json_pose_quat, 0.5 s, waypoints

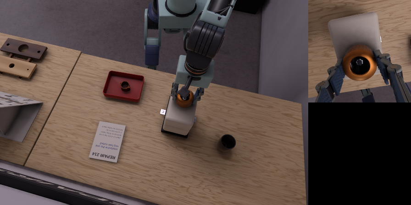R 541 -42 183, 1 0 -100, -22 -98 0, 57. Base. Camera 854 -179 820, -42 4 -91, 4 100 3
{"arm": {"position": [0.541, -0.042, 0.183], "rotation": [0.000, 0.994, -0.109, 0.005], "gripper": 0.057}, "base": [0.000, 0.000, 0.000]}

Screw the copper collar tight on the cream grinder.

{"arm": {"position": [0.541, -0.043, 0.183], "rotation": [0.001, 0.990, -0.140, 0.005], "gripper": 0.044}}
